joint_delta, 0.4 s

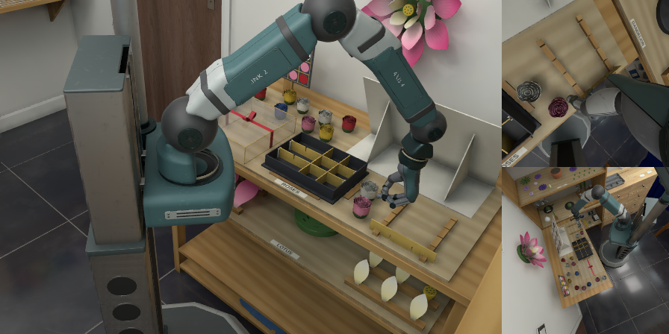R joints 1 42 97 49 39, 528 21 113, -56 40 -73, 51 -52 -68, 0, tips 48 49 117, 21 46 122, 5 33 88. Torso joints 636. Base. Camera 38 -822 859, 15 79 -59, 99 -15 5

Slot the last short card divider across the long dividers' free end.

R573537452512594500t500500500i500500500m500500500 B500500500
